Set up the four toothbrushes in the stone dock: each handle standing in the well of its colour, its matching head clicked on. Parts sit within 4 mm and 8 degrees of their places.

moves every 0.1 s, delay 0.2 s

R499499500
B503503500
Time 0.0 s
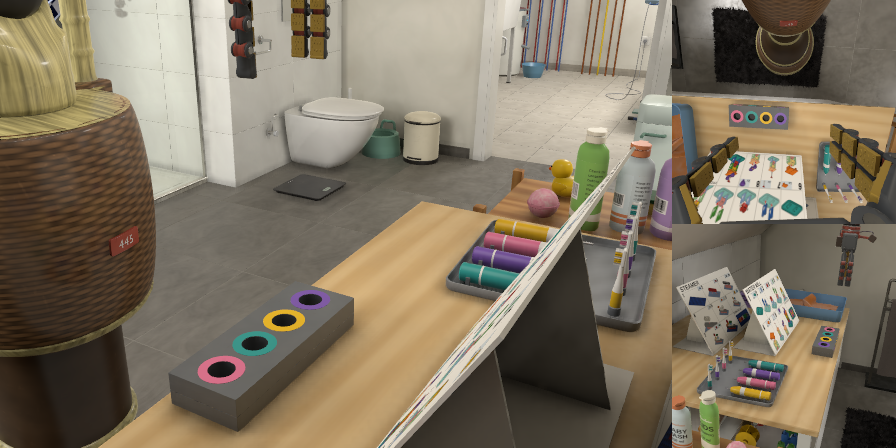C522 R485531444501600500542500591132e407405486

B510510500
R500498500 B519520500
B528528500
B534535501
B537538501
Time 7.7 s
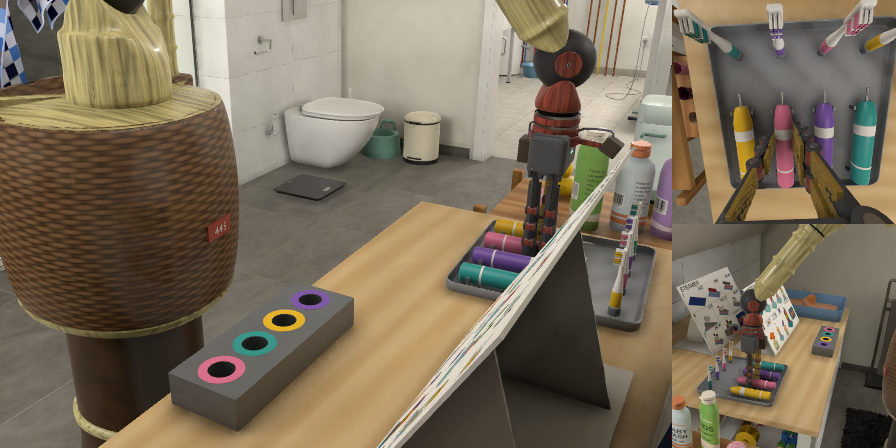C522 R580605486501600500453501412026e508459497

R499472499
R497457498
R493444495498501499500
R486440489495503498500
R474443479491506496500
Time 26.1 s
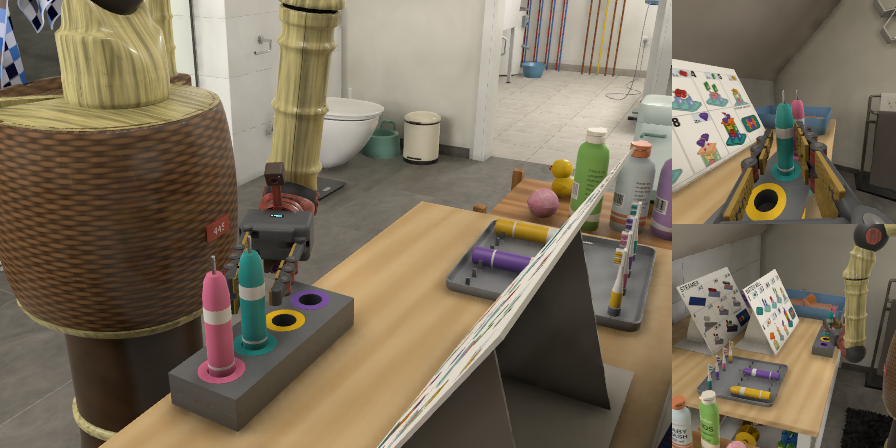C522 R479587415492500400400500508042e485484484

R499498501
R499494506
R500487513
R503473525
R508460533501500500500
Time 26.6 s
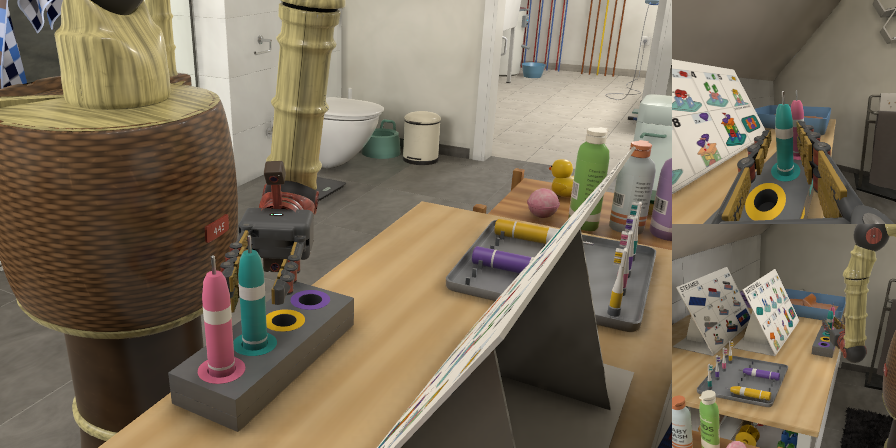C522 R479587416492500400400500508042e485483485

R518456534503499501500
R529461530505497503497
R543475530510494506500
R553488533515491509500
R559497537520487511500
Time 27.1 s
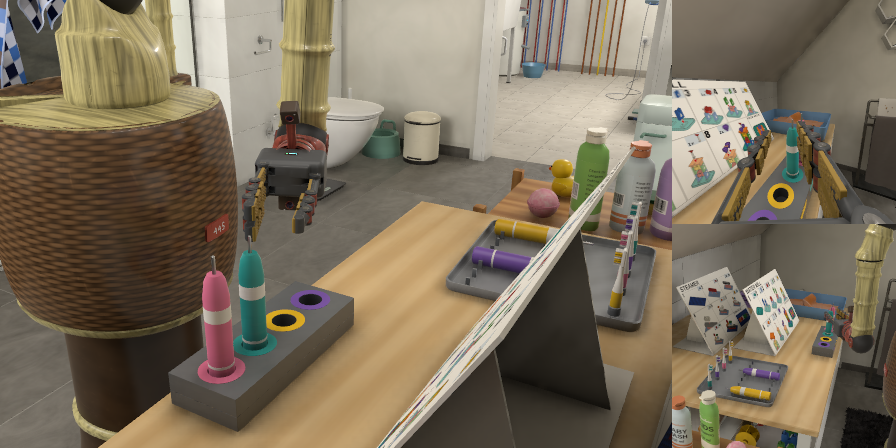C522 R488569432496505400400497504042e482459504

R560500539524485513500
R560500540526484514500
R560500540526484514500
R561500541527484514500
R561501541527484515500
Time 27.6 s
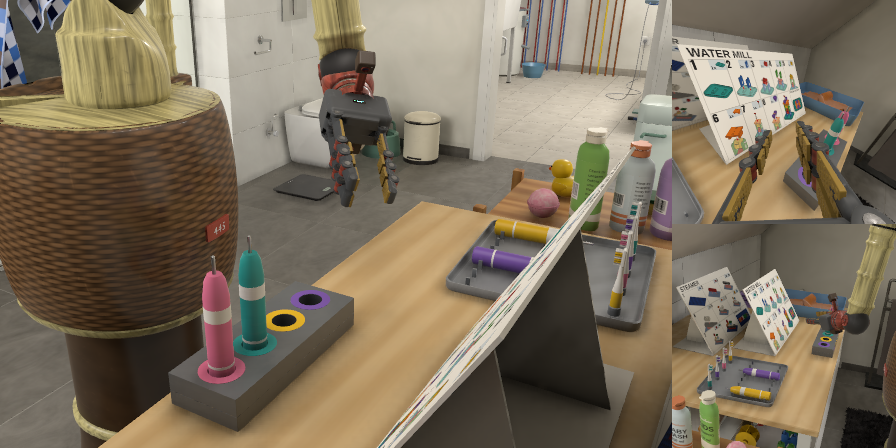C522 R517568451513542410405480477039e474438513

R561500541527483515500
R560500541527483514500
R557499539526485512500
R554499536524486511500
R551501534523486511500
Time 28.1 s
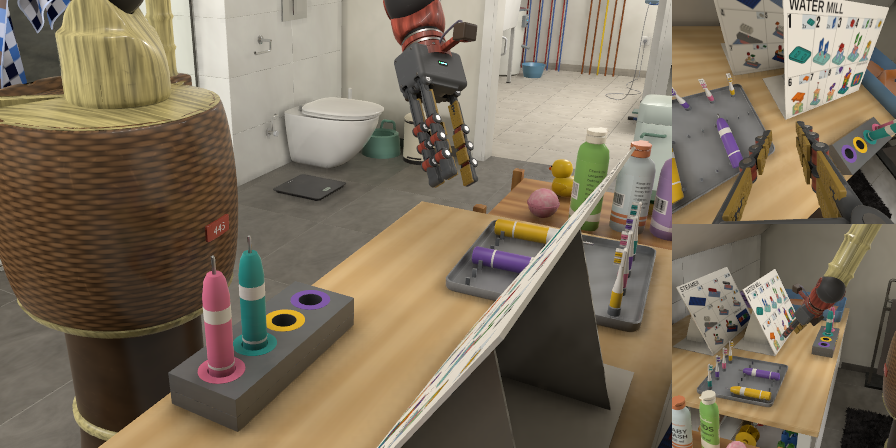C522 R547569472517580442422476443039e477427512

R551502534522486511500
R550508535522486511500
R550519535522486510500
R547530533521488509500
R536537526517491507500
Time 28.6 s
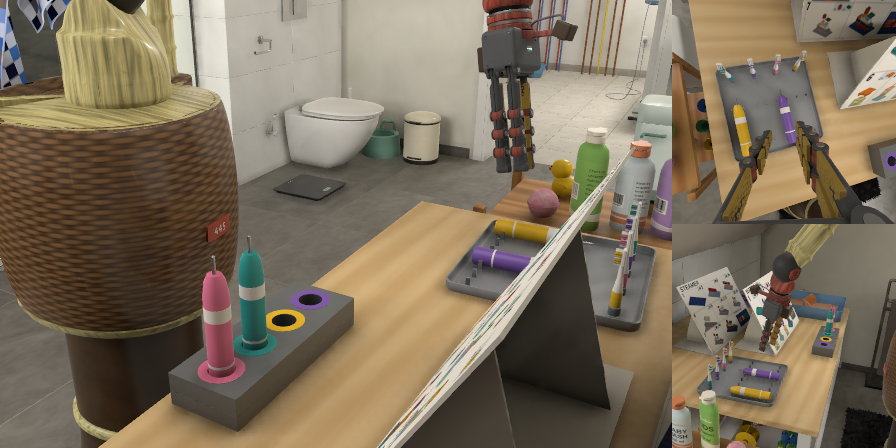C522 R573572490508597479442487420039e494434508

R524538517511494504500
R510535508506496501500
R502528502
R499517499
R499508499
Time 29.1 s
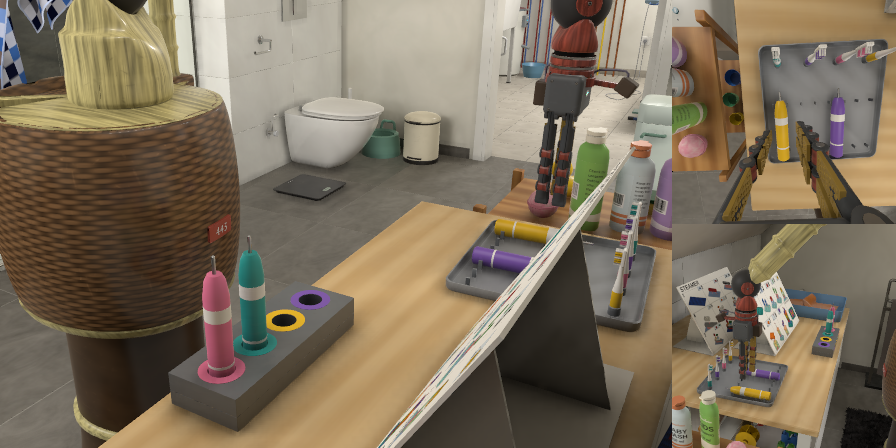C522 R587590499499600499453499412039e508452506

R500501499
hold
hold
hold
hold
